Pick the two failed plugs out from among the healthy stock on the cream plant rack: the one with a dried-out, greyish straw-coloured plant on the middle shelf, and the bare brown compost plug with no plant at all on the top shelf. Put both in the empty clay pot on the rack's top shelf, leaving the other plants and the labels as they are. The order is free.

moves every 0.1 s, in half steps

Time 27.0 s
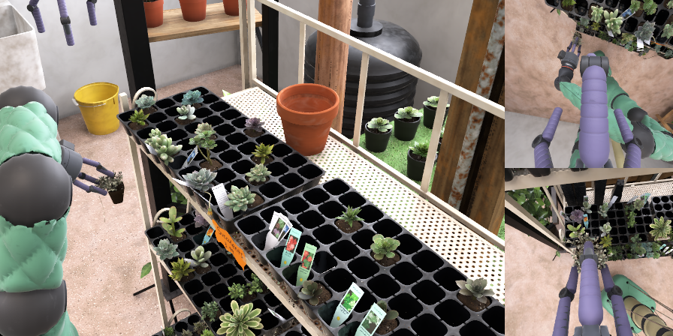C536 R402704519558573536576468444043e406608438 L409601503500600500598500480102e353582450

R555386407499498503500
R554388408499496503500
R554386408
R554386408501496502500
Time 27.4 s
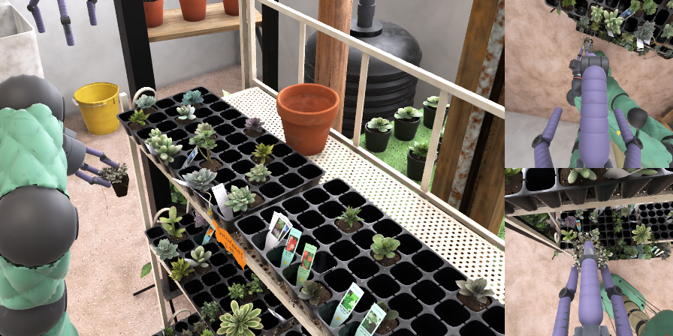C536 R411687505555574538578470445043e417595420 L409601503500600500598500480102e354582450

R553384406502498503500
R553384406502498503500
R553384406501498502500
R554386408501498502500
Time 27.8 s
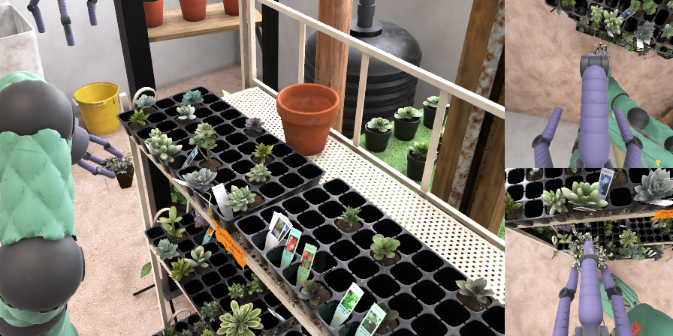C536 R419669490553574540580472446043e428587398 L409601503500600500598500480102e354582450

R554386408501498502500
R555386414501498502500
R558386424501496502500
R565390447
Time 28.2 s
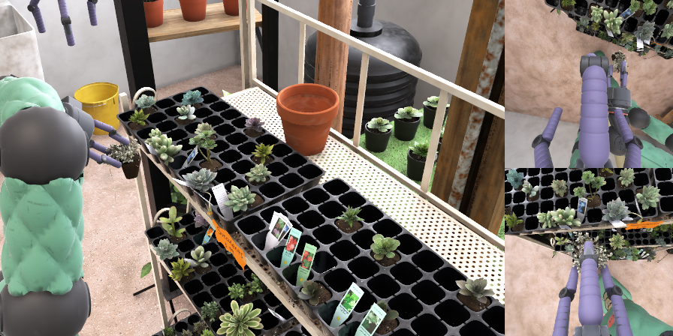C536 R428652477552575542581474447043e438586377 L409601503500600500598500480102e354582450

R573394475501496502500
R584398510501498502500
R591402538502498503500
R597412558502498503500
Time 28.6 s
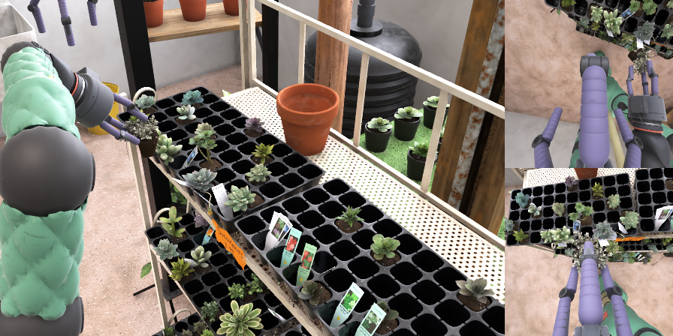C536 R441636476549576543582476449043e441584368 L409601503500600500598500480102e354582450

R603424568503496501500
R609440574503496501500
R613456578504496500500
R618474583504496500500
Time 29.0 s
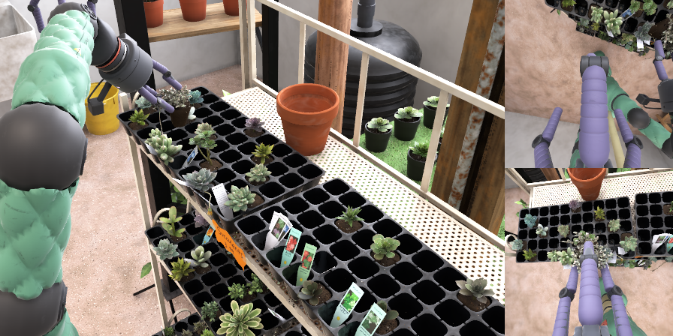C536 R458626487547576544584477450043e439580373 L409601503500600500598500480102e354582450

R620488586505496502500
R623496587
R623498587504496502500
R623498587
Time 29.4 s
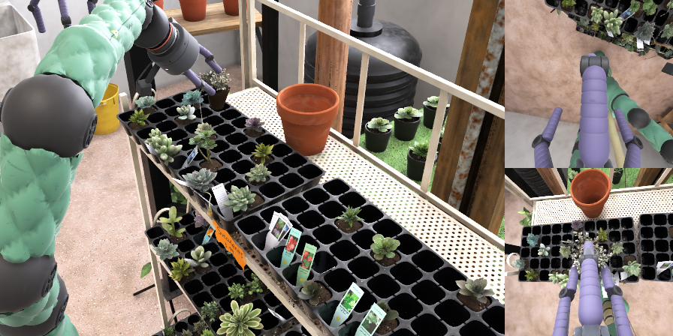C536 R477625501545577546585479451043e440578386 L409601503500600500598500480102e353582450

R623498587503496501500
R623500587504496500500
R623500587505496502500
R623500587
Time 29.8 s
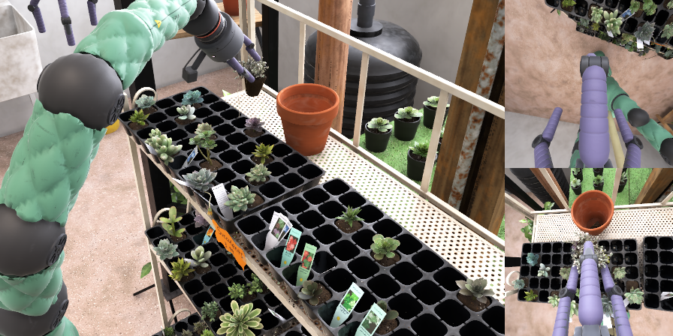C536 R497625515543577548586481453043e445579402 L409601503500600500598500480102e353582450

R623500587504496502500
R623500587
R621500588503496501500
R611500582504496500500
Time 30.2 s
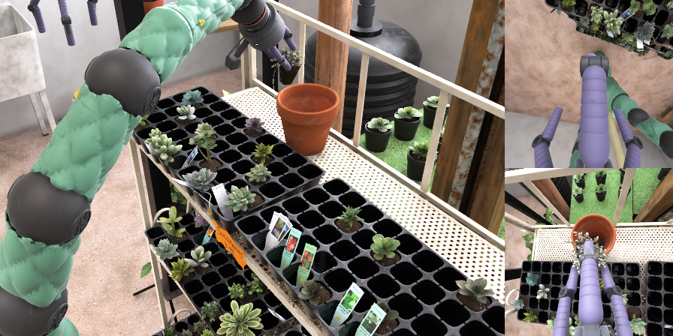C536 R517626529540577549588483455043e454587420 L409601503500600500598500480102e353582450

R598500571
R574498554504498500500
R551498538
R525496520
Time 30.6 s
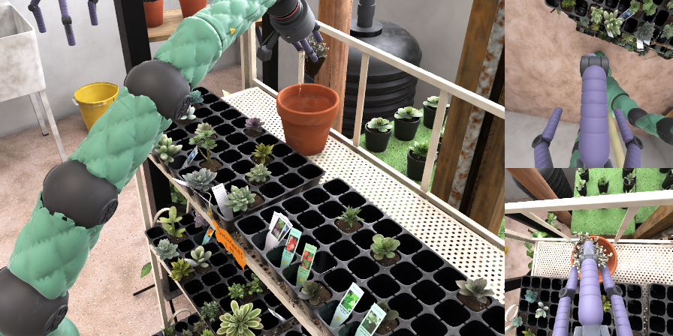C536 R532626539539577551588485456043e461598436 L409601503500600500598500480102e353582450

R509496508
hold
hold
hold
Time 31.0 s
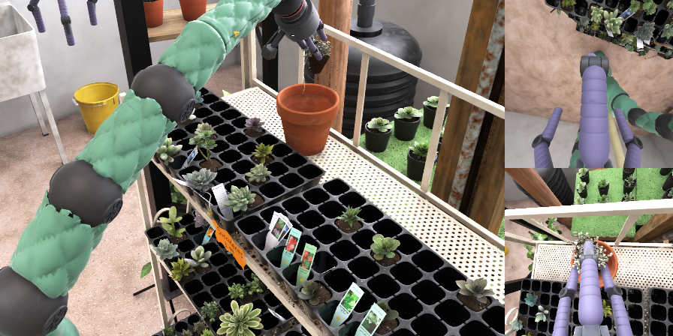C536 R533626541539576551588484455043e462601438 L409601503500600500598500480102e353581450

hold
hold
hold
R494496497
hold
R494496497
R494496497
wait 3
R496504498
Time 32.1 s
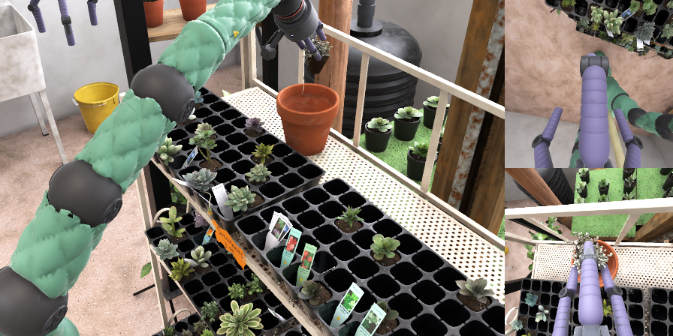C536 R533626541539576551588485456043e461601438 L409601503500600500598500480102e353582450

R496516498
R498538497
R498558497
R496578498
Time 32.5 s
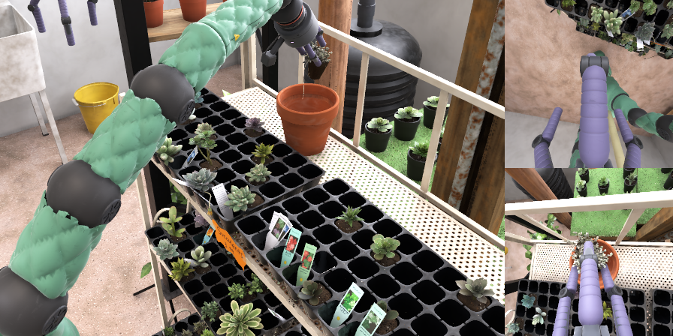C536 R533631541539576551588484456043e462600437 L409601503500600500598500480102e353582450

R497590499
R497592499
R497588499
R496578498
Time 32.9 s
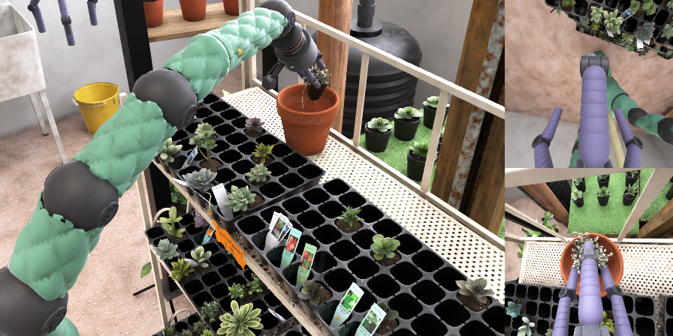C536 R533646541539576551588485455043e463602435 L409601503500600500598500480102e353582450

R496566498500498500500
R498554497
R496542498
R496532498
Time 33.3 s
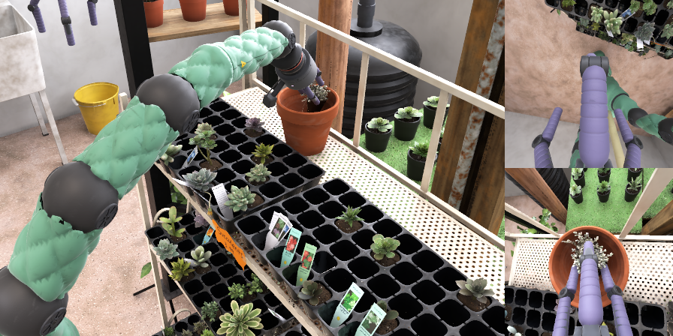C536 R533656541539576552589485456043e464603435 L409601503500600500598500480102e353582450

R495520498
R496508498
hold
hold
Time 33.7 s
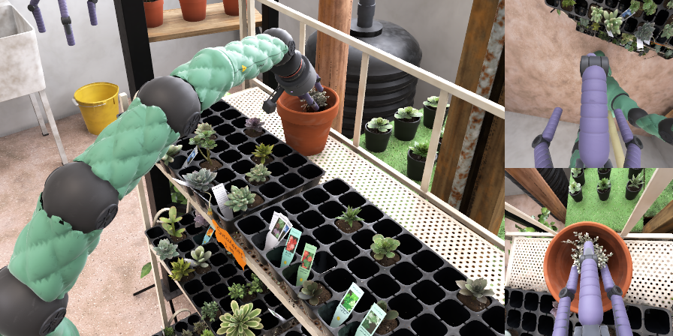C536 R533660541539576552589485456043e464604435 L409601503500600500598500480102e353582450

hold
R496496498500500500519
hold
hold
hold
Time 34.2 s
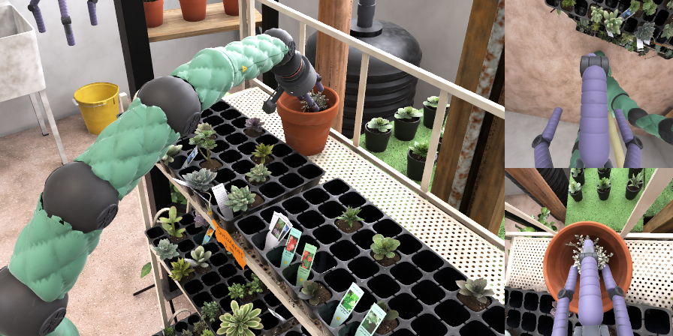C536 R533660541539577551589485456055e464604435 L409601503500600500598500480102e353582450

hold
hold
hold
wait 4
R495486496
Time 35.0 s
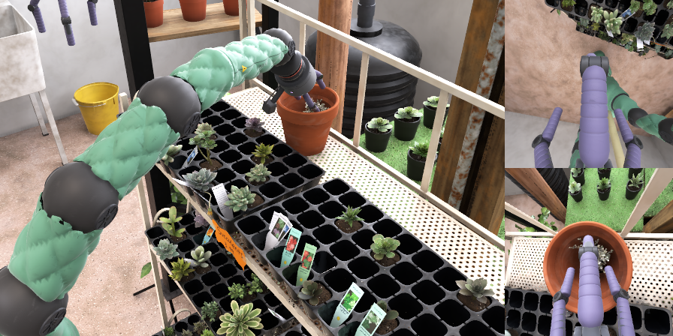C536 R533660541539577552589485456062e464604435 L409601503500600500598500480102e353582450

R492474491
R487454485
R479436475
R467422459
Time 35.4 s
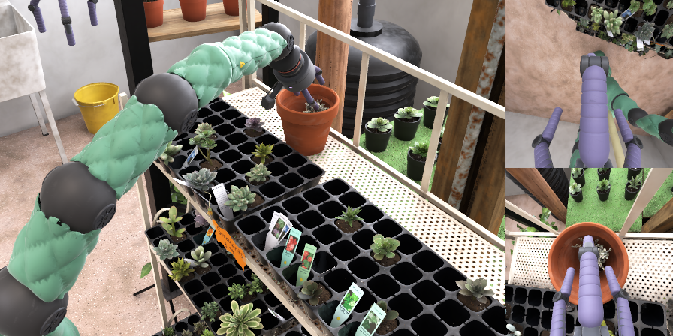C536 R532655540539576552589485456062e463601433 L409601503500600500598500480102e353582450

R454416443
R438422423
R426432406
R415440394
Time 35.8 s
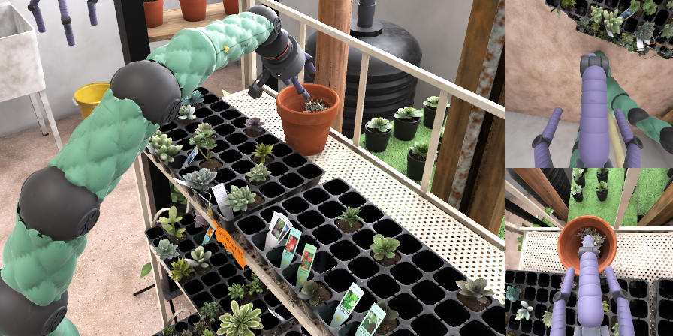C536 R524643529539576552589485456062e457590421 L409601503500600500598500480102e353582450

R412448389
R415454394
R424460405
R440470426
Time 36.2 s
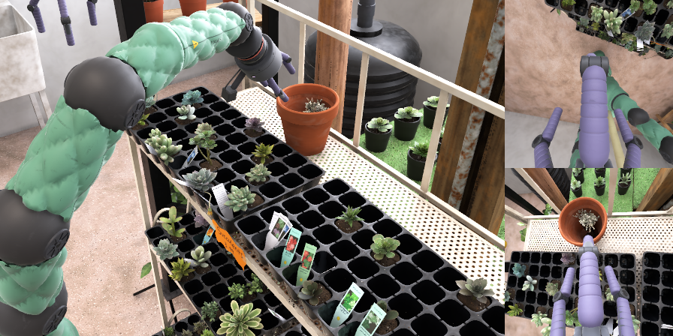C536 R511635513539576552588484456062e449581402 L409601503500600500598500480102e353582450

R456478447
R473488469
hold
hold
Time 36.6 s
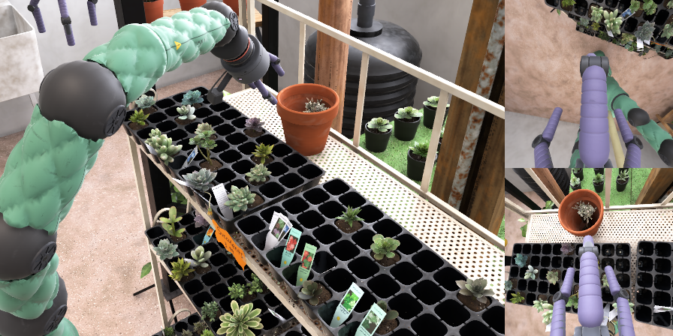C536 R506633506539576552589485456062e446579395 L409601503500600500598500480102e354582450

hold
R496494498
hold
hold
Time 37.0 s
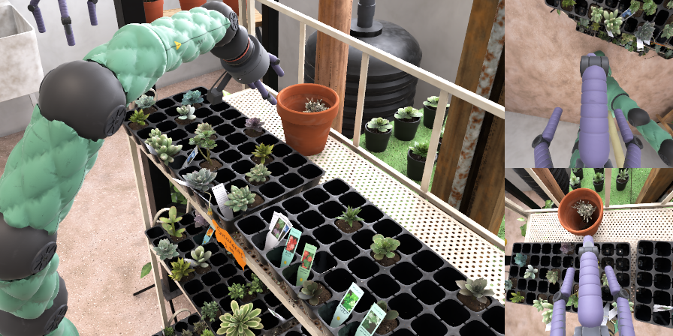C536 R506633506539576552589485456062e446579395 L409601503500600500598500480102e353582450

R496496498
hold
hold
hold
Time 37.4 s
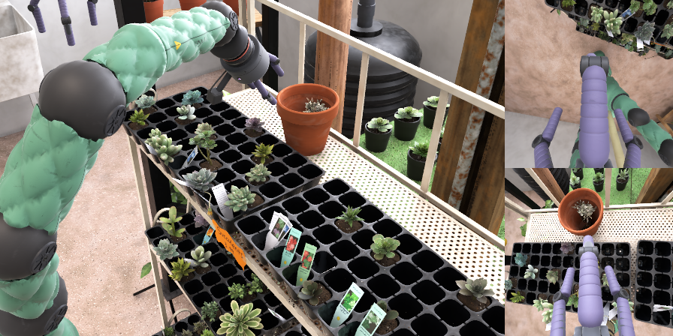C536 R506633506539577552589485456062e446579395 L409601503500600500598500480102e353582450

hold
hold
hold
hold
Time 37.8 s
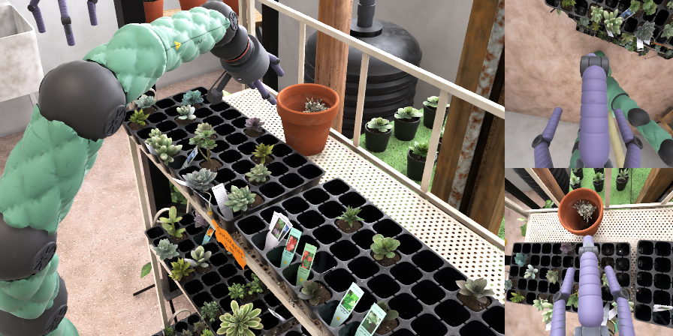C536 R506633506539577552589485456062e446579395 L409601503500600500598500480102e353582450

done
